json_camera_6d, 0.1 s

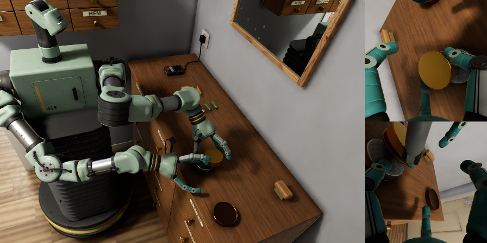R 62 175 923, 97 19 18, 12 29 -95, 127, tips 0 -72 147, 62 36 147, -62 36 147. L 126 130 965, 44 87 20, -88 47 -10, 87, tips 0 42 147, 52 -30 146, -44 -28 147. Camera 836, 11 -70 -70
{"right": {"position": [0.062, 0.175, 0.923], "rotation": [0.232, -0.939, -0.255, 0.121, 0.288, -0.950], "gripper": 0.127, "thumb": [0.000, -0.072, 0.147], "index": [0.062, 0.036, 0.147], "middle": [-0.062, 0.036, 0.147]}, "left": {"position": [0.126, 0.130, 0.965], "rotation": [0.183, 0.132, -0.974, -0.878, 0.468, -0.102], "gripper": 0.087, "thumb": [0.000, 0.042, 0.147], "index": [0.052, -0.030, 0.146], "middle": [-0.044, -0.028, 0.147]}}

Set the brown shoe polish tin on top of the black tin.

{"right": {"position": [0.062, 0.176, 0.924], "rotation": [0.234, -0.940, -0.248, 0.123, 0.282, -0.952], "gripper": 0.129, "thumb": [0.000, -0.075, 0.146], "index": [0.062, 0.036, 0.147], "middle": [-0.062, 0.036, 0.146]}, "left": {"position": [0.112, 0.131, 0.965], "rotation": [0.185, 0.133, -0.974, -0.879, 0.466, -0.103], "gripper": 0.072, "thumb": [0.000, 0.035, 0.146], "index": [0.053, -0.030, 0.146], "middle": [-0.037, -0.021, 0.147]}}
